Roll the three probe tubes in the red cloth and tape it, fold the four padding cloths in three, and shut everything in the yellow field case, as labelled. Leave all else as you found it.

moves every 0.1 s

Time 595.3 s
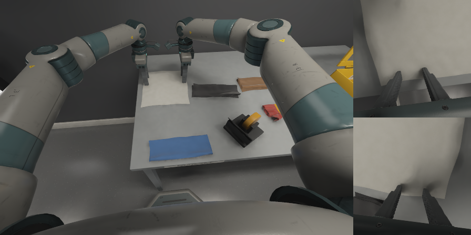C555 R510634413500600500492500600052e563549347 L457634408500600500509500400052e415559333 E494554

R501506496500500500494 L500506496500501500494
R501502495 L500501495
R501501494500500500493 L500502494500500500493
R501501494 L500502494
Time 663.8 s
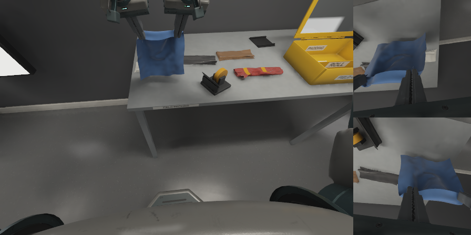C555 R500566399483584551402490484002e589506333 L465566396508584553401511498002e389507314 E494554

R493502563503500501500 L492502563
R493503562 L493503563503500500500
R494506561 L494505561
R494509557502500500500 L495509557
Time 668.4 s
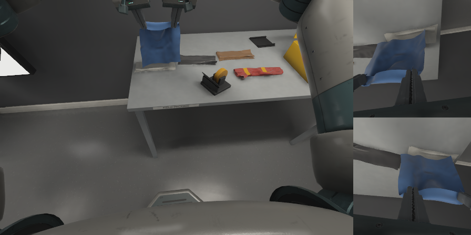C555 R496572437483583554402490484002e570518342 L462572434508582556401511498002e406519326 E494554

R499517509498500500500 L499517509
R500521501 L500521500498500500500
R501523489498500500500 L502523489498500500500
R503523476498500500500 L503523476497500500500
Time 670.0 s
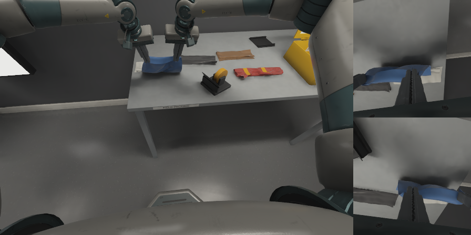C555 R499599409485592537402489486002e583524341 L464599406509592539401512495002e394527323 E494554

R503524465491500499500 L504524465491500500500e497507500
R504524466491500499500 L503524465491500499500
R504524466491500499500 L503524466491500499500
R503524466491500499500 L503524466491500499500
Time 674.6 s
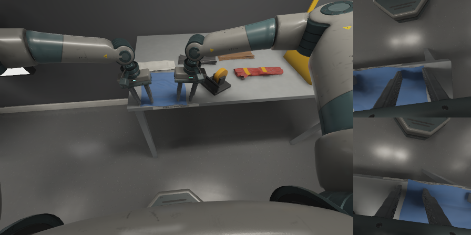C555 R509631369488599499401488491052e593539341 L461632365512599501401512491052e384540320 E494554

R502477499500500497500 L498477498500500503500
R501481498500500497500 L499481498500500503500
R501487499 L499487499
hold
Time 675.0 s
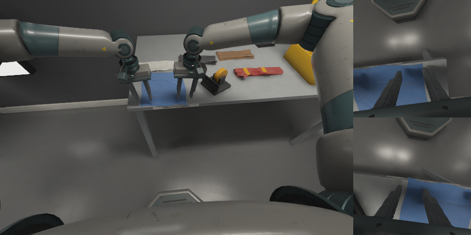C555 R510625370491600499401491491052e592535341 L461625365509600501401509491052e384537321 E494554

hold
hold
R500499499
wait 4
L500500499
hold
hold
R501498501500502500500 L499498501500498500500
R501497503500505499500 L498497503500496501500
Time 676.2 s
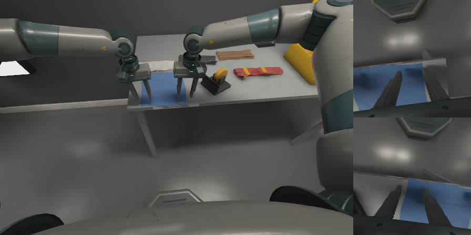C555 R510625370491600499401491491052e592534341 L460625365509600501401509491052e384536320 E494554

R502495507500510498500 L495495506499491502500
R503493511500515497500 L493493509499486502503
R504491516500520497500 L490491513499481503500e509492504
R504490519500523496503 L489490516499477503500
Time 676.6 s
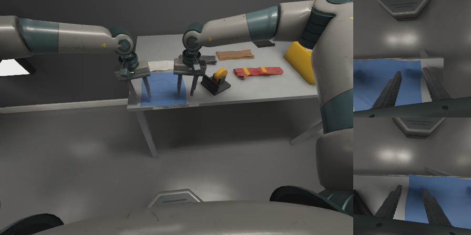C555 R511623373494600500400494505052e591533341 L458624368507600501403507478055e385535321 E494554

R504490521499525496500e485492503 L489491518499475504500
R503492522499526496500 L490492519499475504500
R502494522499527496500 L491494520499475504500
R501496522500527496500 L493495521499475504500
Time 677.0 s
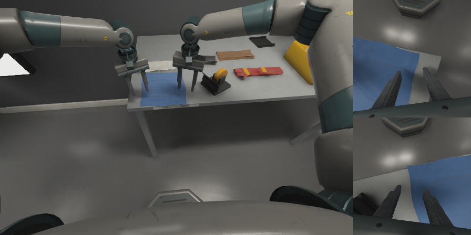C555 R512621379497600500404498528055e586531342 L456622373503600501410503456055e389532322 E494554

R499497522500527497500 L494497522499474502500
R499498523500527499500 L495498522499474501503
R498499523501527500500 L496499523500474500500
R497499524501527500503 L497499523500474500500
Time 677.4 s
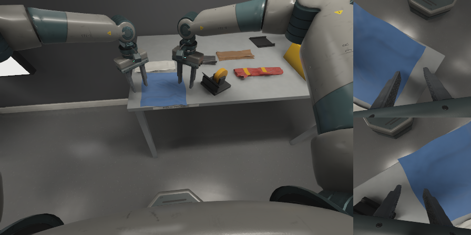C555 R512621387500600499418500558055e581531343 L454621381501600500428500431058e393533324 E494554

R497499523501527500500 L497499524500474500500
R496499523500527500500 L497499524500474500500
R497499523500527500500e479504504 L497499524501474501500
R496500523501527500500 L497500525501474501500e521503509
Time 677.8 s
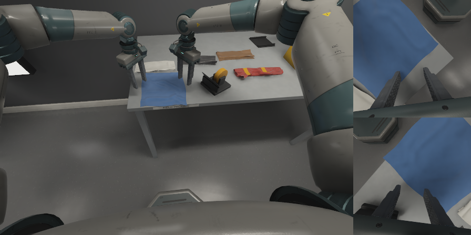C555 R510621394500600499439501579058e576532344 L453621389501600499450500413058e397534326 E494554

R496502523501527500500 L498502525501474500500
R495504522501527500500 L499504525500474500500
R495508521501527500500 L500507525500474500500
R494510521501526500500 L501510525500475500500
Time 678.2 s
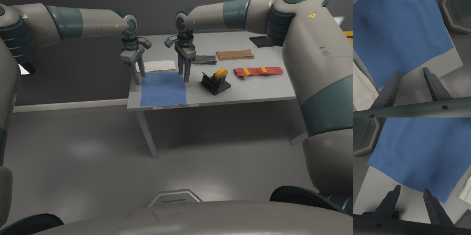C555 R509621401500600499461501592058e570533345 L452622396501600499473500404058e404535329 E494554

R494512519501525500500 L502511524501476500500
R494511517500522500500 L501512522501479500500
R495509512500517500500 L502510516501484500500
R497506508501512500500 L501506511501488500500
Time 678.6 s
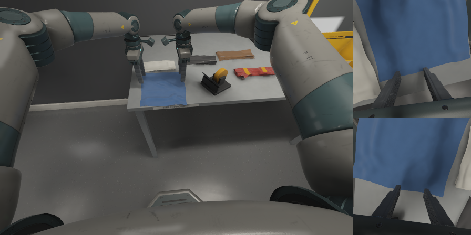C555 R507626407500600499488501599058e564538346 L453626404501600499500499400058e410539332 E494554

R498504504501507500500 L501503506
hold
hold
hold
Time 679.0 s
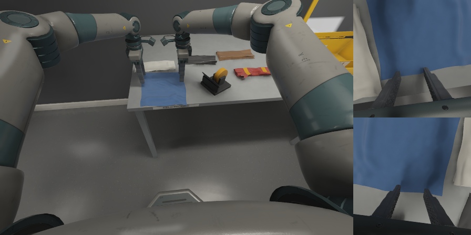C555 R507627409500600500494500600058e562539346 L453627406501600500505500400058e412541332 E494554

hold
R501506498500502500500 L501506501500502501500
R502513497500504500500 L501514504500503501500
R502521497 L502521504500503500500
R502522498500502500494 L501522502500502500495
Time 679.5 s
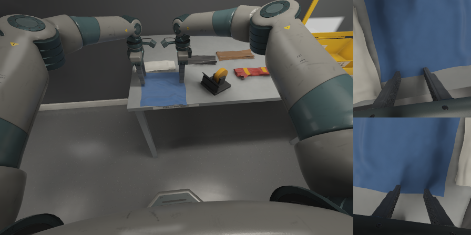C555 R507629409500600500497500600058e562540347 L453629407500600500504500400058e414543333 E494554

R501517497 L501517499
R500509496500500500493 L500509496501501500494
R500503494 L500503495
R500501494500500500493 L500502494500500500493
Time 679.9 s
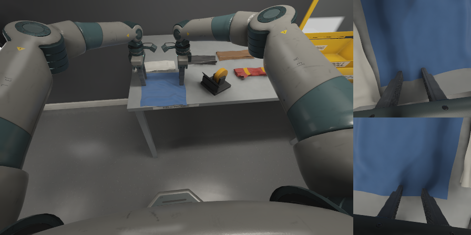C555 R507634408500600500498500600046e562543347 L453634407500600500502500400047e414546333 E494554

R500501494 L500502494
R500501495500500500494 L500502494500500500495
R501501494 L500502493
R501501493500500500495 L500502493500500500494
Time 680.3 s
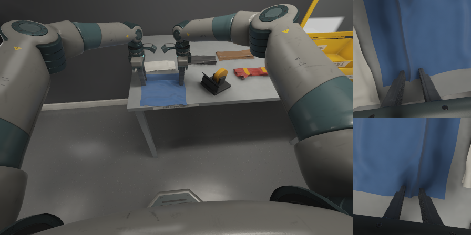C555 R507634407500600500498500600033e563542347 L453634406500600500502500400035e413545333 E494554

R501501493 L500502493
R500501494500500500494 L500502493500500500494
R500501494 L500502493
R500501494500500500494 L500502493500500500494
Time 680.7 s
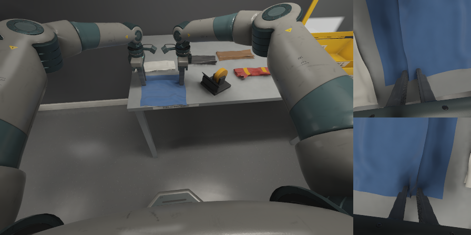C555 R507634405500600500498500600022e565541347 L453634404500600501502501400022e411544333 E494554

R500501493 L500502493
R500501493500500500494 L500502494499500500494
R500501493 L500502493
R500501494499500500497 L500502493499500500496
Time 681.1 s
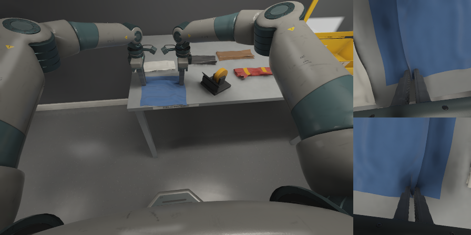C555 R507634404500600501498499600011e566541347 L453634403500600500502500400011e410544332 E494554

R501501494 L500502493500500500500
R501501494 L500502493500500500495
R501501494 L500502494
R500501495500500500500 L500502495
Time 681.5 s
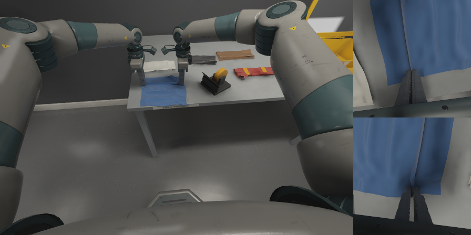C555 R507634403500600500498500600008e567540347 L453634402500600500502500400002e409543332 E494554

hold
hold
hold
R501497498 L500497497
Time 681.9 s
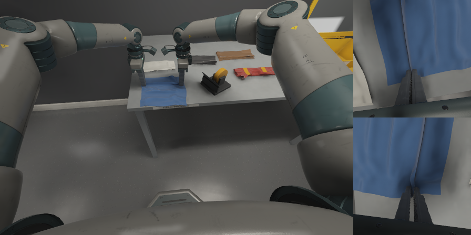C555 R507634402500600500498500600008e567540347 L453634401500600500502500400002e408543332 E494554

R501491498 L500492497
R501480498501499500500e499487499 L499480498501500500500
R500467500504499500500 L499467499504499500500
R501454501507499500495 L499454499507499500500
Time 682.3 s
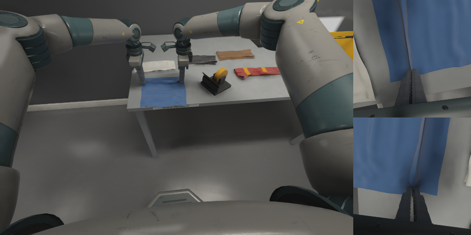C555 R507628402500600502497498600007e568536345 L453628401500600502502502400002e407540330 E494554

R501447502509499500500 L499447499509498500500e488464491
R502443505510498500500 L500443501510498500500
R501442509511498501500 L500442504511498501500
R501442513512498501500 L501442508512498501500
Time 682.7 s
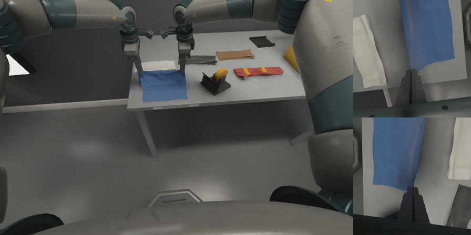C555 R508613404500599511496489599002e572525343 L453614401500599511504511401002e402528327 E494554

R500442515512498501500 L501441511513497501500
R500441517512498501500 L500441512513497501500
R500441517513498501500 L500441513513498501500
R501441517513498501500e502471489 L500441513512498501500
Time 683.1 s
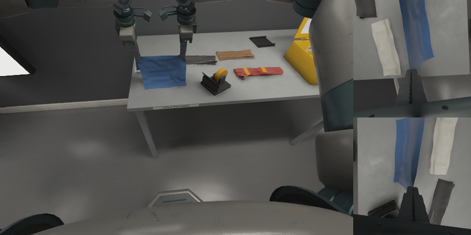C555 R508593410498597526494474596002e575515340 L453594406498596526507526404002e400517323 E494554

R501442517513498501500 L501441513512499501500
R501441516513499501500 L501441514512499501500e504472490
R500442516512499501500 L501442514512499501500
R500445515512499501500 L500446513512499501500
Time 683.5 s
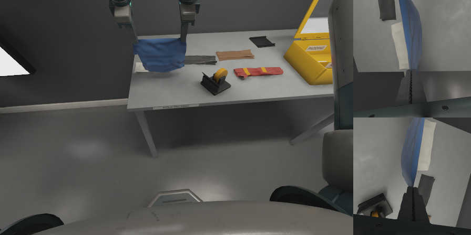C555 R508576415497592538492462592002e576506336 L453576411497592538508538408002e400508320 E494554

R500452513510499500500 L500451512511499501500
R500462511509499500500 L500462510508499501500
R500473507 L500473507506499500500
R500484504504500500500 L500484503
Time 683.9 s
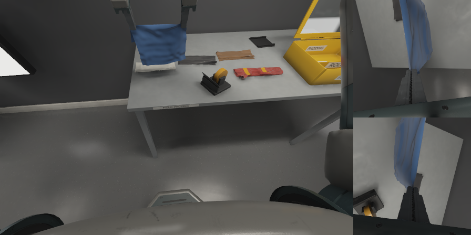C555 R508564419496589546492454588002e576501333 L453565414496589546508546412002e401503317 E494554

L500492501502500500500
hold
R501498499
hold
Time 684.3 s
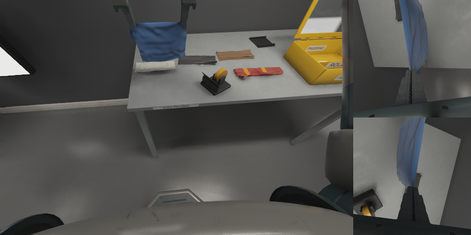C555 R508563419496588547492453588002e576500333 L453563414496588547508547412002e401502317 E494554

hold
hold
hold
hold
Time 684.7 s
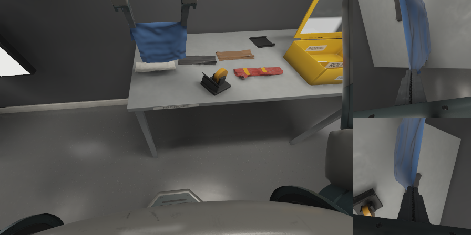C555 R508563419496588547492453588002e576500333 L453563414496588547508547412002e401502317 E494554

hold
hold
hold
hold
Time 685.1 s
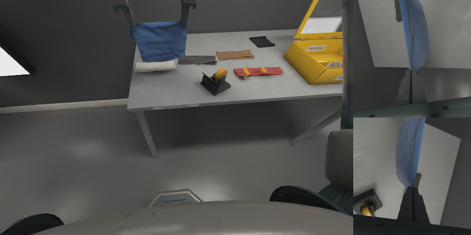C555 R508563419496588547492453588002e576500333 L453563414496588547508547412002e401502317 E494554

hold
hold
hold
hold
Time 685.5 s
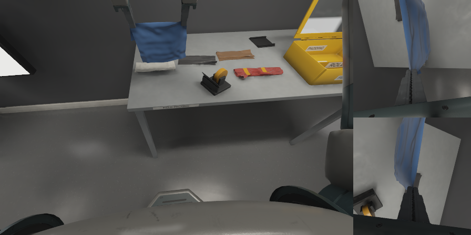C555 R508563419496588547492453588002e576500333 L453563414496588547508547412002e401502317 E494554

hold
hold
hold
R501498498 L500498498
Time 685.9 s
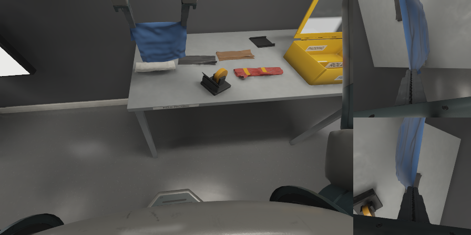C555 R508563419496588547492453588002e576500333 L453563414496588547508547412002e401502317 E494554

R501492495501500500500 L501492495501500500500
R502485491502500501500 L501485491502500500500
R502479487503500501500 L501479488503500500500
R502478486503500501500 L501478486503500501500
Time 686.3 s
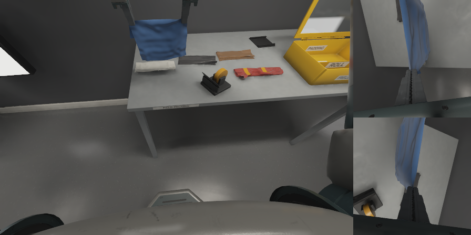C555 R508559417495587549492451587002e578498331 L454560412496587548508548413002e400500315 E494554

R501483489502500500500 L501483489
hold
L500496497501500500500
L500499499
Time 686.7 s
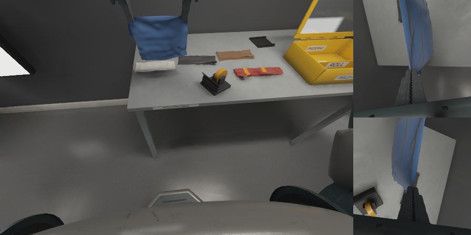C555 R508556415496587549492450586002e579496330 L454557410496587549508550413002e399498314 E494554

hold
hold
hold
hold
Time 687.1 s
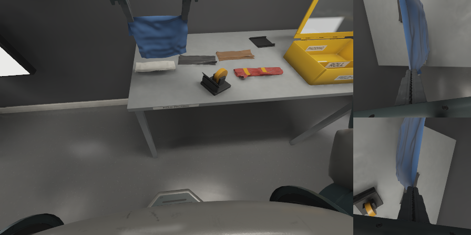C555 R508556415496587549492450586002e579496330 L454556410496587550508550414002e399498313 E494554

hold
L500499498
hold
hold
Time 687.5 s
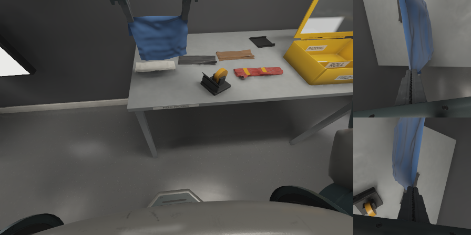C555 R508556415496587549492450586002e579496330 L454556410496587550508550414002e399498313 E494554

hold
hold
hold
hold
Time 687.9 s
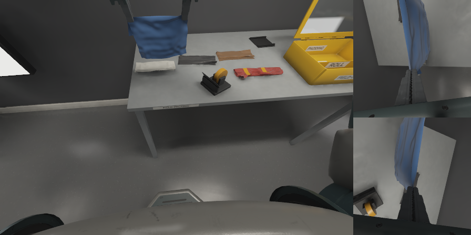C555 R508556415496587549492450586002e579496330 L454556410496587550508550414002e398498313 E494554

hold
B500497500
B500492500
B501487500
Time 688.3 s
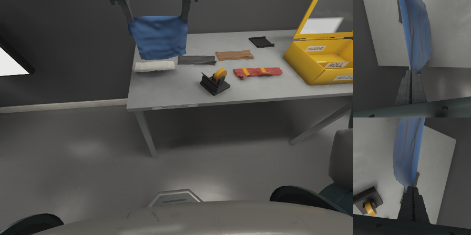C555 R508556415496587549492450586002e579496330 L454556410496587550508550414002e399498313 E494554

B501482500
B501477500
B501472500
L502498499 B502468500
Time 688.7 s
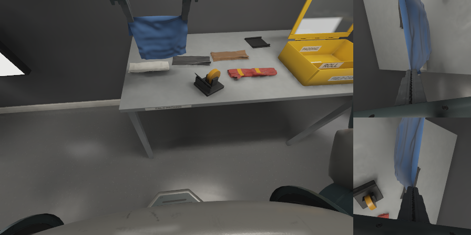C555 R508556415496587549492450586002e578496330 L454556410496587550508550414002e397498313 E494554

B502463500
B502459500
B502455500
B502451500
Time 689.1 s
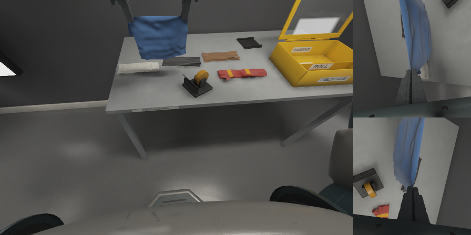C555 R508556415496587549492450586002e577496329 L454556410496587550508550414002e396498313 E494554

B502446500
B502443500
B503439500
B503436499
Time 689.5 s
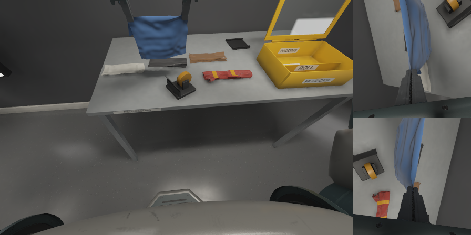C555 R508556415496587550492450586002e576496329 L454556410496587550508550414002e396498313 E494554

B503433500
R502499499 B503431500
B503429500
B503427499
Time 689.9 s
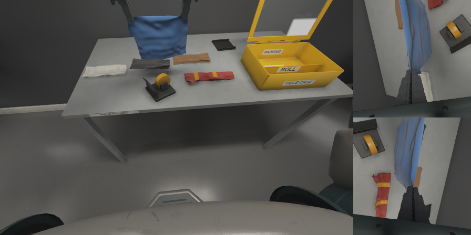C555 R508556415496587549492450586002e579496330 L454556410496587550508550414002e399498313 E494554

B504425500
B504423500
B504421500
B503421500
